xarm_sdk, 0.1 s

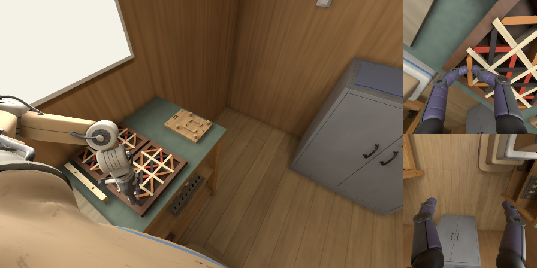R 263 -375 343, 0 0 -100, 0 100 0, 126, tips 0 -74 146, 0 74 147. L 185 378 42, -2 -4 -100, 73 68 -4, 3, tips 0 10 145, 0 -9 146. Base. Head 31 49. Camera 81 41 691, 56 34 -75, 52 -85 0
right.set_servo_cartesian([263.4, -374.9, 343.3, 179.9, -0.1, 180.0])
right.set_gripper_position(850)
right.move_thumb(0.0, -74.4, 146.1)
right.move_index(0.0, 73.6, 146.7)
left.set_servo_cartesian([184.6, 378.0, 42.2, -177.5, 1.0, 133.1])
left.set_gripper_position(20)
left.move_thumb(0.0, 10.1, 144.7)
left.move_index(0.0, -9.4, 145.5)
base.move(0.0, 0.0, 0.0)
head.move(31.4, 48.8)

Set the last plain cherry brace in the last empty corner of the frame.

right.set_servo_cartesian([263.4, -374.7, 343.4, 179.9, 0.0, 180.0])
left.set_servo_cartesian([183.2, 378.1, 36.5, -177.6, 1.1, 133.2])
left.set_gripper_position(0)
left.move_thumb(0.0, -17.6, 127.9)
left.move_index(0.0, 30.8, 116.3)
base.move(0.2, 0.0, 0.0)
